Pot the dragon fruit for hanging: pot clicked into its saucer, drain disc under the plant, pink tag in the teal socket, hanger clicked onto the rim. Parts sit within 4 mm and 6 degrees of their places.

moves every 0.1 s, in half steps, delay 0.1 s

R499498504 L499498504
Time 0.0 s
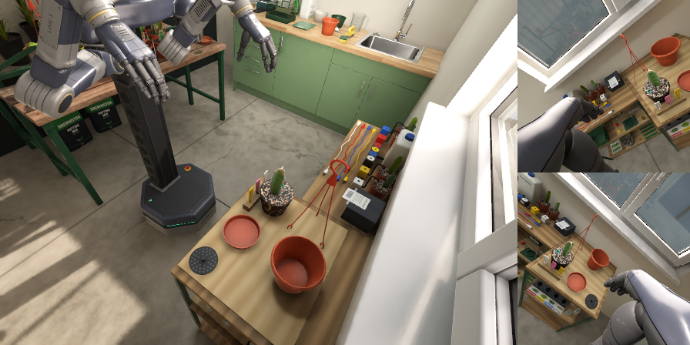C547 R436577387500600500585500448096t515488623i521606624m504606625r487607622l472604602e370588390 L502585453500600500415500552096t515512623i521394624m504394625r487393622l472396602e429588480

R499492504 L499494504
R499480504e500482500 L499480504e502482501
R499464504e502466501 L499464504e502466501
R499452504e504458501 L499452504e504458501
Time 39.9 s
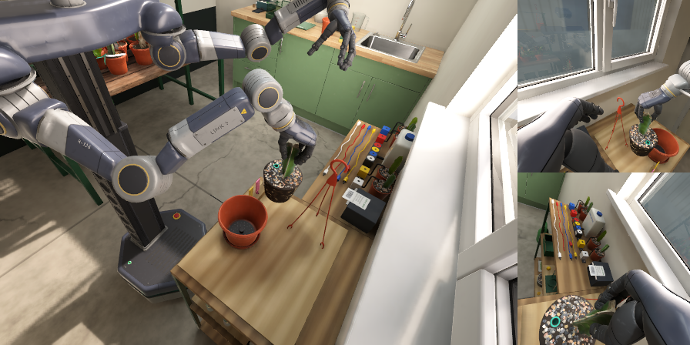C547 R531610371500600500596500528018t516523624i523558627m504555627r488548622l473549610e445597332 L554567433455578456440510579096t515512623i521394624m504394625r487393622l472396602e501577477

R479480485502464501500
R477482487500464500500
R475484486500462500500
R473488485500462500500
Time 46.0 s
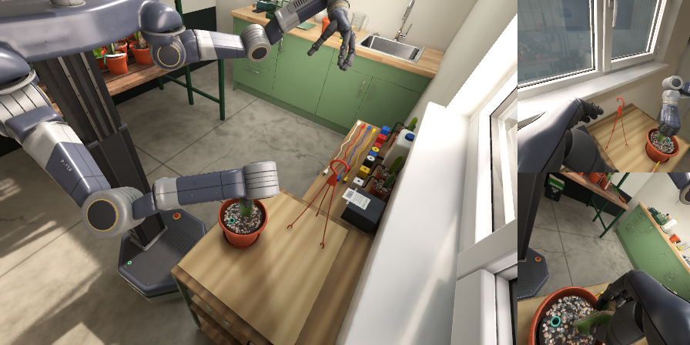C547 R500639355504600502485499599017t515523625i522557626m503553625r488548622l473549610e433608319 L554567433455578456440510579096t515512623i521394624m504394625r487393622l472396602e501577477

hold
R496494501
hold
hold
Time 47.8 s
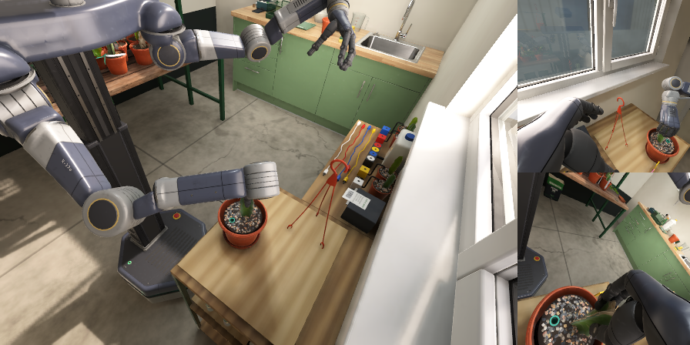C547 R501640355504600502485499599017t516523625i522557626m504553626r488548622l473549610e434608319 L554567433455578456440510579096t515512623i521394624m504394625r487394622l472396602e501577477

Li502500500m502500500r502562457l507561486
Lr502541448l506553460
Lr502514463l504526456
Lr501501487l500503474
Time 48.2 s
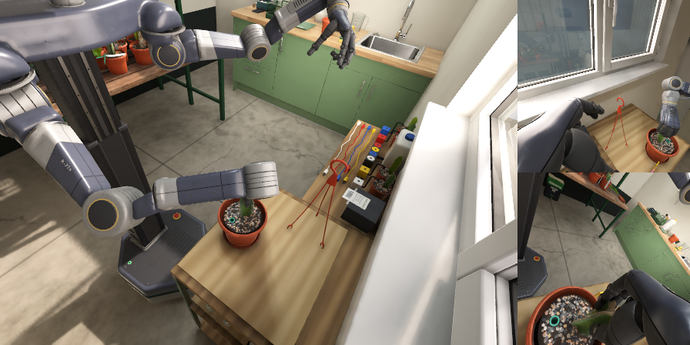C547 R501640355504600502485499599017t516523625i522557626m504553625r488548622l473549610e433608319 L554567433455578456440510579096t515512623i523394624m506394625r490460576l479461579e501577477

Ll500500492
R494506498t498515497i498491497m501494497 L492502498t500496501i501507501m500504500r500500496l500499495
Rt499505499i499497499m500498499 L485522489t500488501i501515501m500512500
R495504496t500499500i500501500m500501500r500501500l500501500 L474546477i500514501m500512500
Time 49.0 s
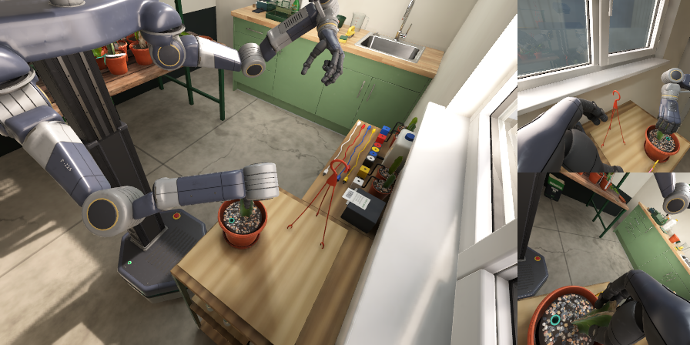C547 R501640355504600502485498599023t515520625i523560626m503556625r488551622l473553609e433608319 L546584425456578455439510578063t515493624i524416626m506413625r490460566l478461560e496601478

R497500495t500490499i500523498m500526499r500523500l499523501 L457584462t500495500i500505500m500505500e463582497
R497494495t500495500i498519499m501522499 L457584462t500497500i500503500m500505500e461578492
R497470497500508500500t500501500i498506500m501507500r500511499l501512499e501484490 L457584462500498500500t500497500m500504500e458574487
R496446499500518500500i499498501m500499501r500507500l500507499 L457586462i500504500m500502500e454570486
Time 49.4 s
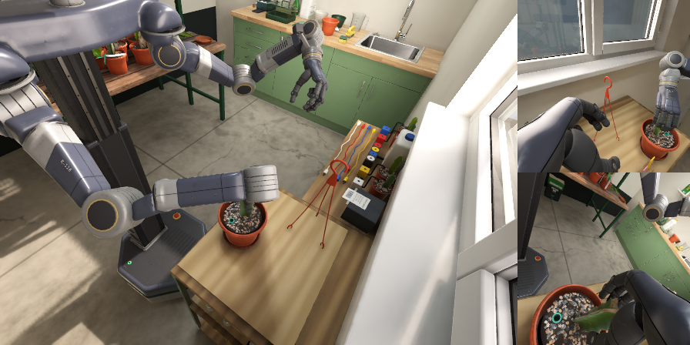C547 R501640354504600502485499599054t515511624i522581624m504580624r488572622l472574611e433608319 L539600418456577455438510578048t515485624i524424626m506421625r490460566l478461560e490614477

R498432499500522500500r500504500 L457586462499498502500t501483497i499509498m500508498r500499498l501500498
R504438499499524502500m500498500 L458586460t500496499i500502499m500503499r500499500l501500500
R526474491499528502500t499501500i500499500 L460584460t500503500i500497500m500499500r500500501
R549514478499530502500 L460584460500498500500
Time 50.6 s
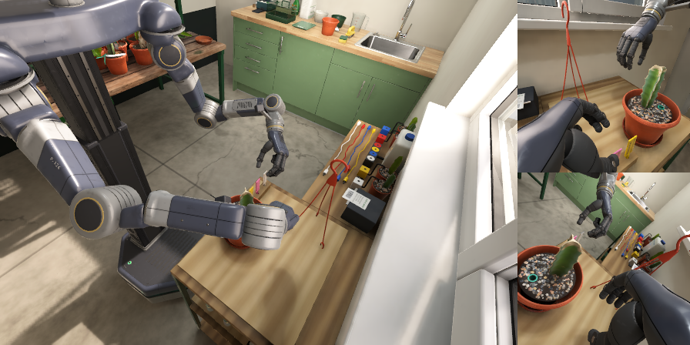C547 R516642324501600500551500586049t515515624i521578625m504579625r488579622l472581610e430604312 L516653394456576453435510576042t515482624i524425625m506425625r490460566l479461560e455647464

R489516482
hold
hold
hold
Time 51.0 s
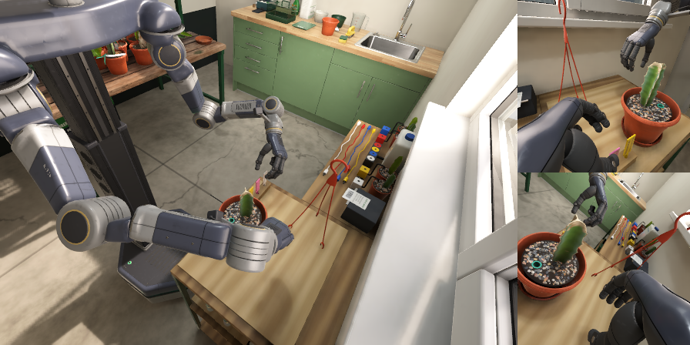C547 R515645320501600500556500583049t515515624i521578625m504579625r488579622l472581610e428605311 L516653394456576453435510576042t515482624i524425625m506425625r490460566l479461560e455647464

R496498501
hold
hold
L499498502
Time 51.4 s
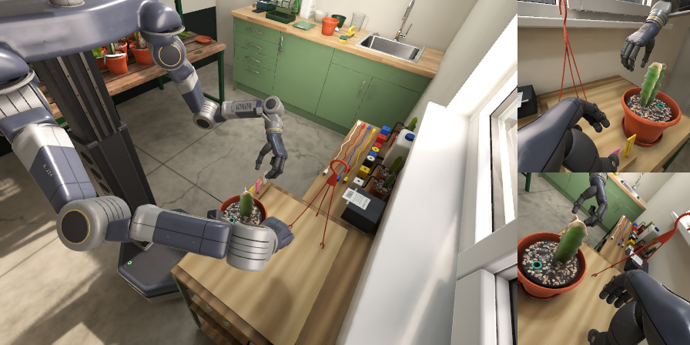C547 R515645320501600500556500583049t515515624i521578625m504579625r488579622l472581610e428605311 L516653394456576453435510576042t515482624i524425625m506425625r490460566l479461560e455647464

hold
hold
hold
L491514495499504502500t500496500i500504500m500504500
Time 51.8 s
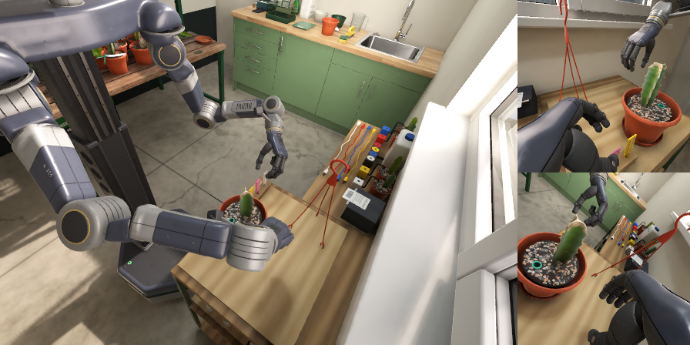C547 R515645320501600500556500583049t515515624i521578625m504579625r488579622l472581610e428605311 L516653394456576453435510576042t515482624i524425625m506425625r490460566l479461560e456647464

L487528490499508502500
L485536489t500496500i500504500m500504500
L486538491t500497500i500504500m500504500
L487534494t500497500i500504500m500504500
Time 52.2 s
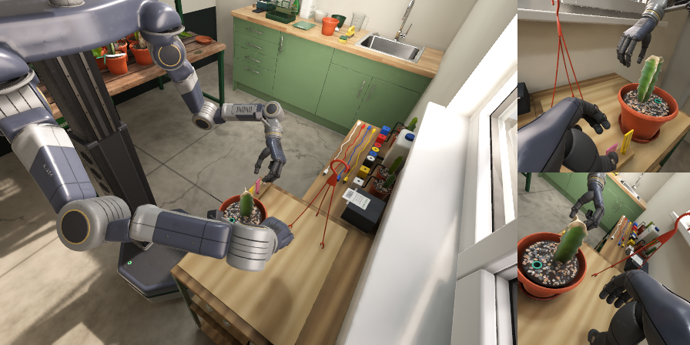C547 R515645320501600500556500583049t515515624i521578625m504579625r488579622l472581610e428605311 L514658393454576454438509578035t515478624i524429625m506428625r490460566l479461560e454647463

L489526495t499497500i500504500m500504500
L492516498t499497500i500504500m500504500
Lt500497500i500504500m500504500
Lt500497500i500504500m500504500
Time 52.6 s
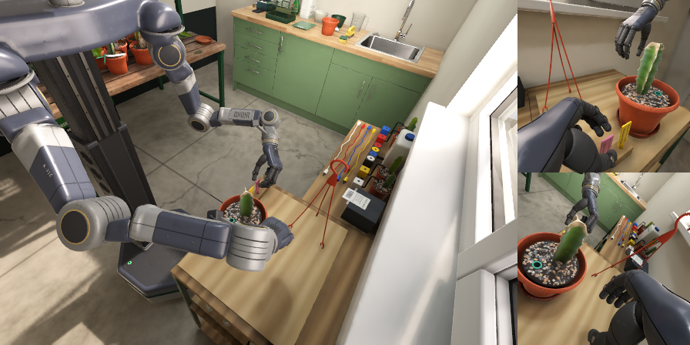C547 R515645320501600500556500583049t515515624i521578625m504579625r488579622l472581610e428605311 L512664392454576454438509578026t515475624i524434625m506433625r490460566l479461560e451649461

Lt500497500i500504500m500504500
Lt500497500i500504500m500504500
Lt500496500i500504500m500504500
Lt500496500i500504500m500504500
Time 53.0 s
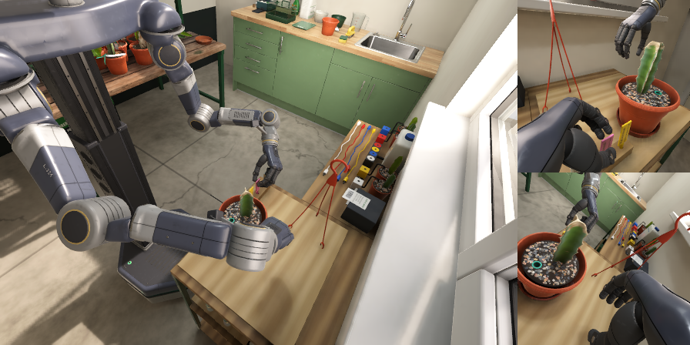C547 R515645320501600500556500583049t515515624i521578625m504579625r488579622l472581610e428605311 L512664392454576454438509578017t515471624i524440625m506439625r490460566l479461560e451649461

Lt500496500i500505500m500504500
Lt500496500i500505500m500504500
Lt500496500i500505500m500504500
Lt500496500i500505500m500504500
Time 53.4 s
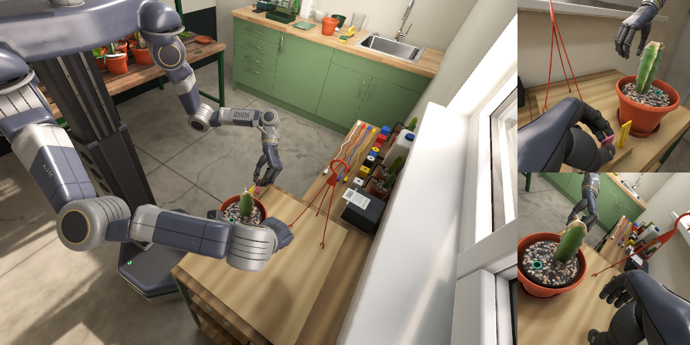C547 R515645320501600500556500583049t515515624i521578625m504579625r488579622l472581610e428605311 L512664392454576454438509578006t515466624i524445625m506444625r490460566l479461560e451649461

Lt500496500m500505500
Lt500496500
Lt500498499m500500499
L498496499t500493497i499504498m500501498r500499498l500500498
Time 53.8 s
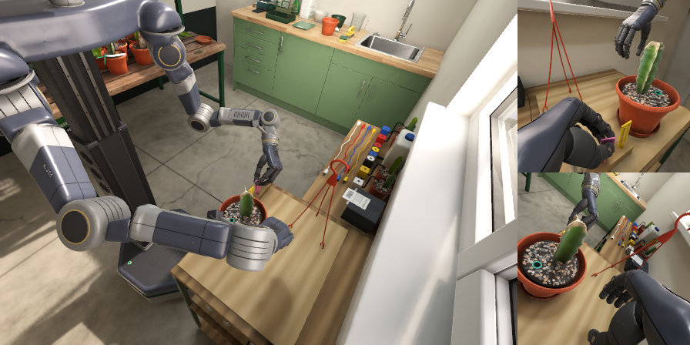C547 R515645320501600500556500583049t515515624i521578625m504579625r488579622l472581610e428605311 L512664392454576454438509578001t515464625i524448626m506448626r490460566l479461560e451649461

L497480501500492500500t501491497i498505498m500503498r500500497
L496460501500482500500t501493498l501500497
L493450502500478500500i499504499r500500497
L492446504500476500500t501495499m500503499r500500497l500500498
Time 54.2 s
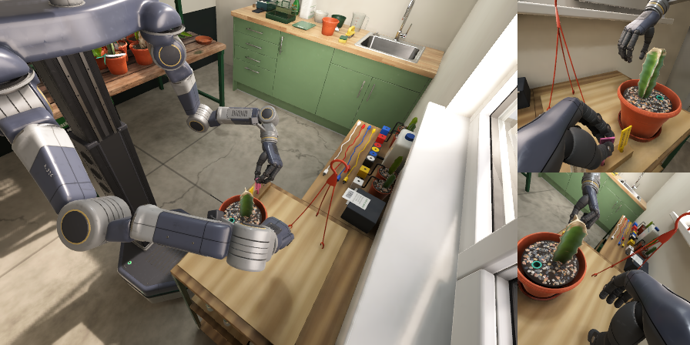C547 R515645320501600500556500583049t515515624i521578625m504579625r488579622l472581610e428605311 L512659391458576450431509572000t515462624i523449625m506447625r490460563l479461557e448650460

L485440508500472500500i500503499m500502499r500500497l500500498
L478432510500468500500r500500497l500500498
L473430513500466500500l500499498
L471430512500466500500r499499498
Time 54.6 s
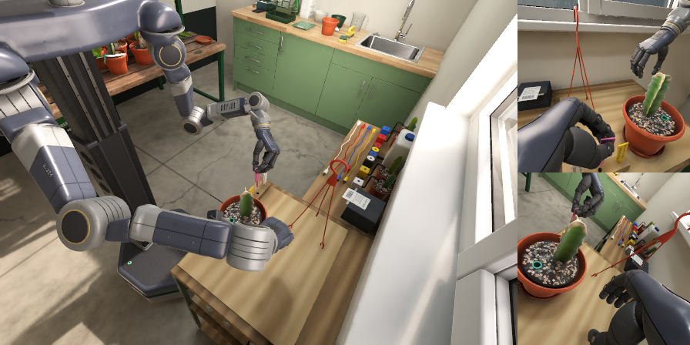C547 R515645320501600500556500583049t515515624i521578625m504579625r488579622l472581610e428605311 L509645393470576442417509555000t515463624i524449626m507447625r491460560l479461554e440651457

L469434505500466500500l500499499
L466442496500466500500r499498499
L464454482502466501500t501495498
L463466470501466503500r500499500
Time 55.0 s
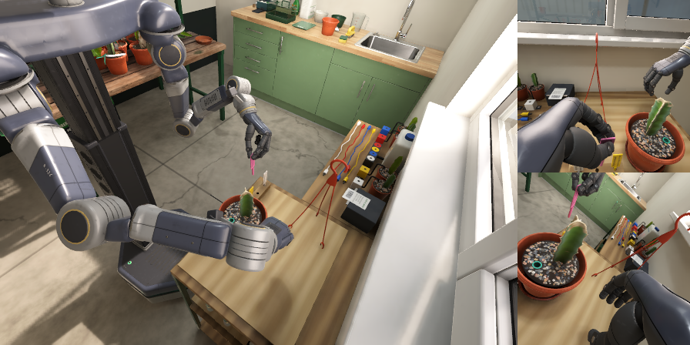C547 R515645320501600500556500583049t515515624i521578625m504579625r488579622l472581610e428605311 L504632393486576437405509531000t515463624i524449626m507447625r490459558l478459553e435652454

L463476457499466502500
L464486449500466500500
L462494440500464500500
L464498434500464500500e565496506
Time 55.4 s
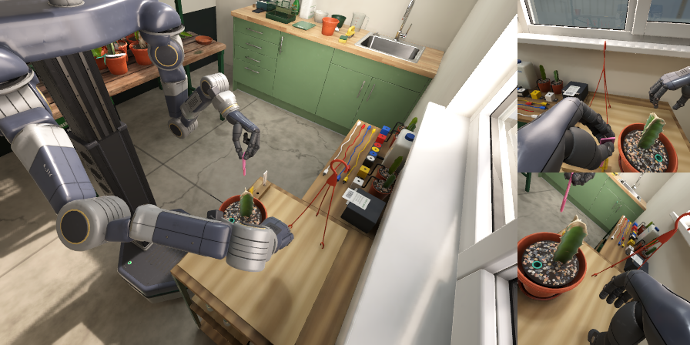C547 R515645320501600500556500583049t515515624i521578625m504579625r488579622l472581610e428605311 L496627383502577436401508506000t515463624i524449626m507447625r490458558l478459553e435652453

L469500432501464498500
L475500432501464498500
L480498429498464499500
L485496426498462499500
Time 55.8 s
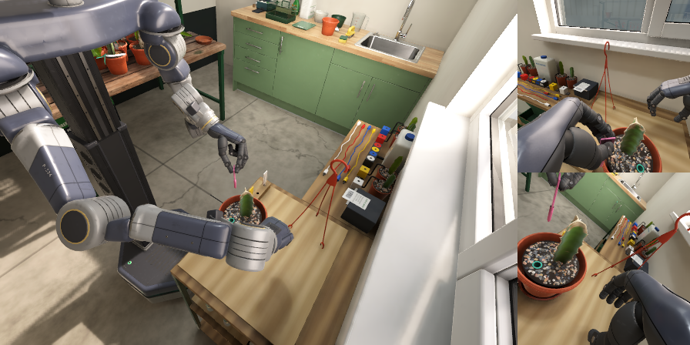C547 R515645320501600500556500583049t515515624i521578625m504579625r488579622l472581610e428605311 L491628368520577439402509480000t515463624i524449626m507447625r490458558l478459553e458647445

L489496427500464500500
L494496431500468500500
L496498446500476500500
L499498464500484500500e493484450
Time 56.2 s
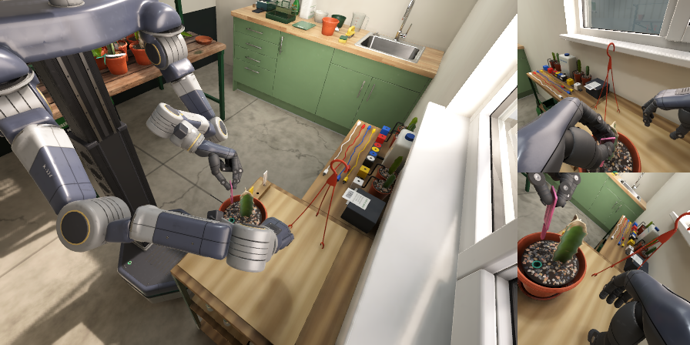C547 R515645320501600500556500583049t515515624i521578625m504579625r488579622l472581610e428605311 L490627352535576446411510456000t515463624i524449626m507447625r490458558l478459553e467638424

L501500484497492501500
L499500497
hold
hold
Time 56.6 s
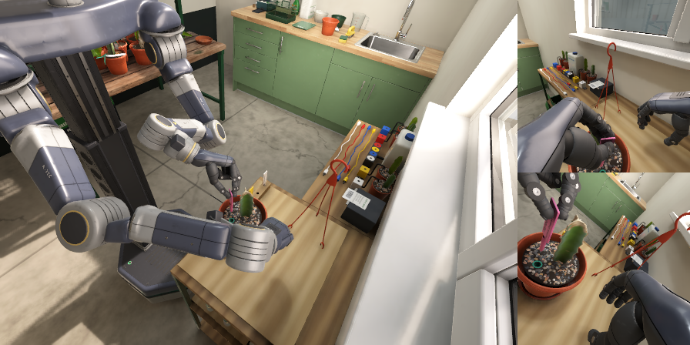C547 R515645320501600500556500583049t515515624i521578625m504579625r488579622l472581610e428605311 L490627349538576447414509450000t515463624i524449626m507447625r490458558l478459553e466638421

hold
hold
L499500502
L501502504
hold
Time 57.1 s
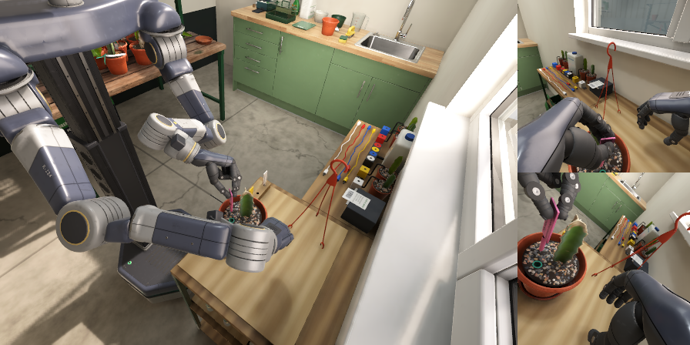C547 R515645320501600500556500583049t515515624i521578625m504579625r488579622l472581610e428605311 L491627349538576447413509451000t515463624i524449626m507447625r490458558l478459553e466638421

hold
hold
L497516501496494499500e482512503
L497534501494488500500e465522510
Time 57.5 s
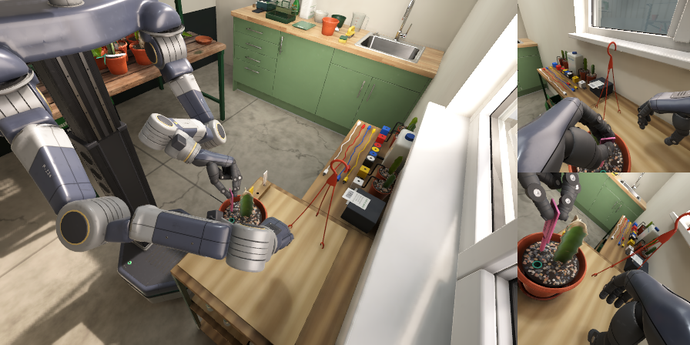C547 R515645320501600500556500583049t515515624i521578625m504579625r488579622l472581610e428605311 L491629349539576447414508449000t515463624i524449626m507447625r490458558l478459553e464639422

L499538502494490500500
L499532502496496501500
L499518502
hold
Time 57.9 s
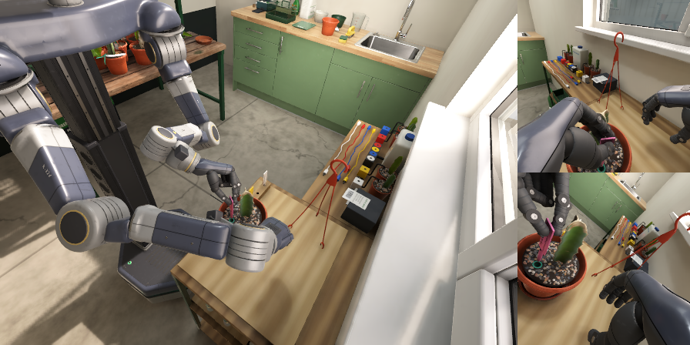C547 R515645320501600500556500583049t515515624i521578625m504579625r488579622l472581610e428605311 L491636349541574447417506445000t515463624i524449626m507447625r490458558l478459553e460643425

hold
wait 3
L499498504
hold
hold
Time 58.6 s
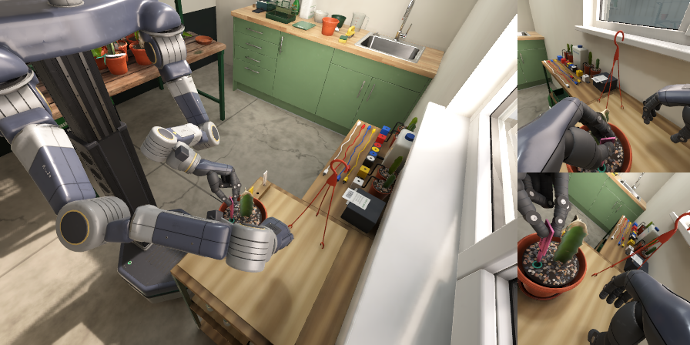C547 R515645320501600500556500583049t515515624i521578625m504579625r488579622l472581610e428605311 L491636349541574447417506445000t515463624i524449626m507447625r490458558l478459553e460643425

hold
L500502500
L500506500
L498510499
L497514501
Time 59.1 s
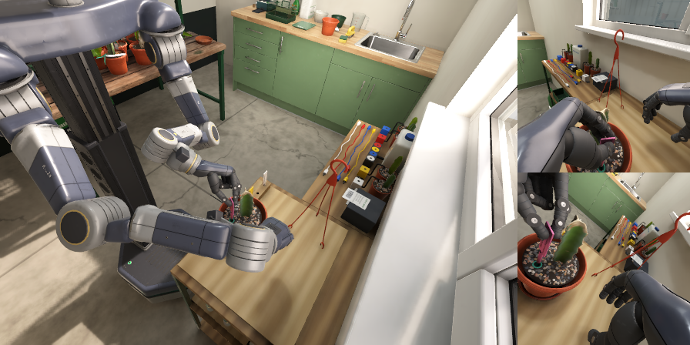C547 R515645320501600500556500583049t515515624i521578625m504579625r488579622l472581610e428605311 L491637349541574447417506445000t515463624i524449626m507447625r490458558l478459553e459643425

L499520504
L499526504
L499528504
L499528504
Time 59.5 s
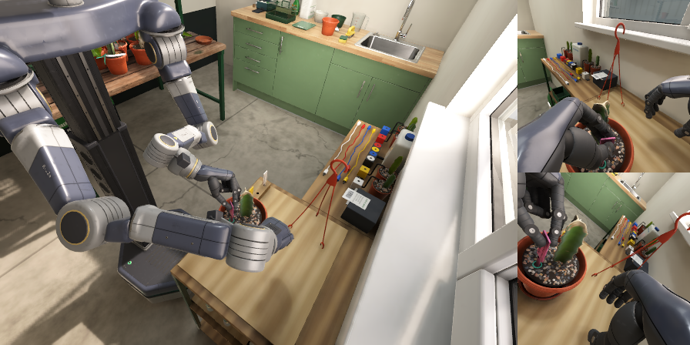C547 R515645320501600500556500583049t515515624i521578625m504579625r488579622l472581610e428605311 L491642349540574447417506445000t515463624i524449626m507447625r490458558l478459553e458644427

L499522504
L499514504
L499506502
hold
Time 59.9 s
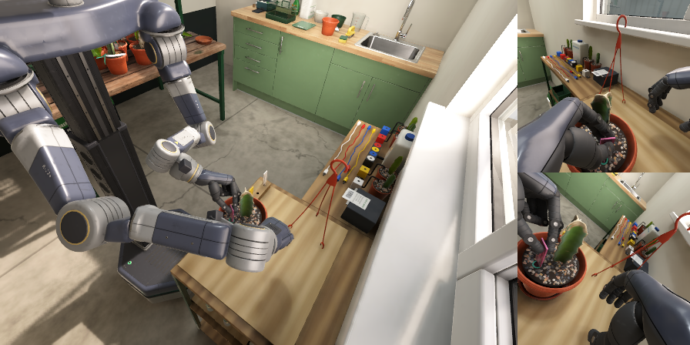C547 R515645320501600500556500583049t515515624i521578625m504579625r488579622l472581610e428605311 L491646349540574446417506445000t515463624i524449626m507447625r490458558l478459553e456646430

hold
Lt501496499i499502499m500501499
Lt500499500i500501500m500501500
Lt500501500i500499500m500499500
Lt500502500i500498500m500498500
Lt500503500i500496500m500496500
Lt500504500i500495500m500495500
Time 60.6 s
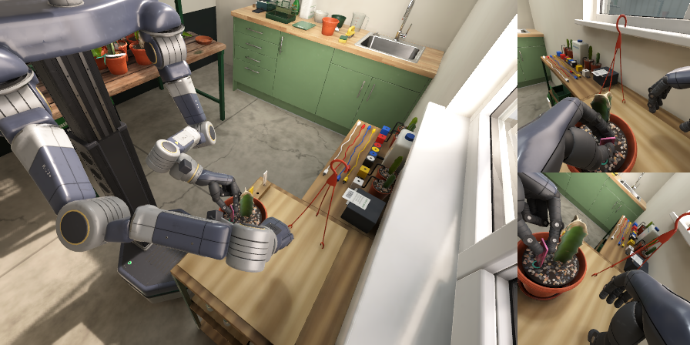C547 R515645320501600500556500583049t515515624i521578625m504579625r488579622l472581610e428605311 L491646349540574447417506445004t515465624i524447626m507445625r490458558l478459553e456646430

Lt500502500i500492500m500495500r500500502l500500502
Li500494500m500496500r500500503l501502503
Lt500499500r500500503
L497500501i500496500l500501502
